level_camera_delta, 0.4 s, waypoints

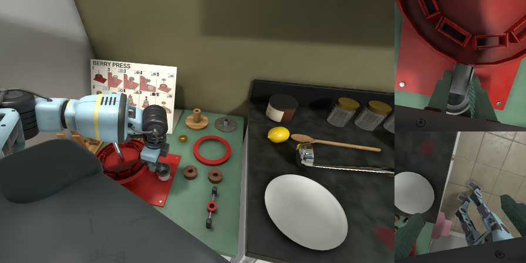R 393 155 16, 0 100 1, 29 1 -96, 110. L -153 541 408, -17 98 3, 20 0 98, 25. Base. Head 33 43. Camera 1416, 0 68 73, 100 0 0

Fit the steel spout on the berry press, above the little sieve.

R500500500 L500501500500500500517 B500500500
